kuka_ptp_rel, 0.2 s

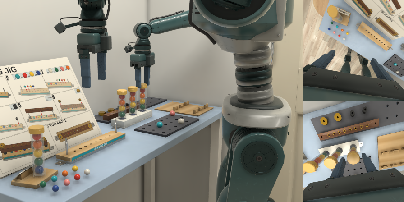R joints 43 76 -60 103 76 -77 46, 389 -415 139, 0 0 -100, -34 -94 0, 50. L joints 107 35 -115 114 -83 71 -105, 399 122 250, 0 0 -100, 0 -100 0, 110. Torso joints 506. Base. Camera 48 1101 431, 19 -95 -23, -98 -20 0

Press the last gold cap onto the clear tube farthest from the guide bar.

R: PTP_REL {A1 1.13, A2 0.91, A3 0.94, A4 1.24, A5 1.13, A6 -1.90, A7 0.16}
